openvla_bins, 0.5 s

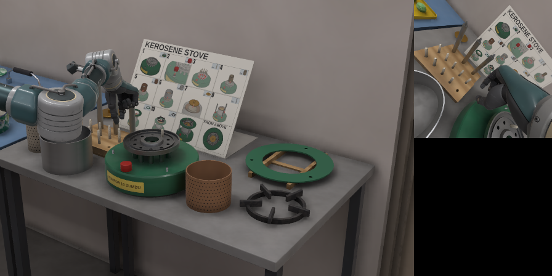R -253 -60 1888, 1 91 42, 33 -40 86, 9, tips 15 29 124, 15 65 126, 6 43 74, -10 40 66, -21 39 59. Base. Camera 840, 1 -91 -40

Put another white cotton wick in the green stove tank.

83 136 161 124 63 101 26 128 128 128 128 128 128 128 128 128 128 128 128 128 128 128 128 128 128
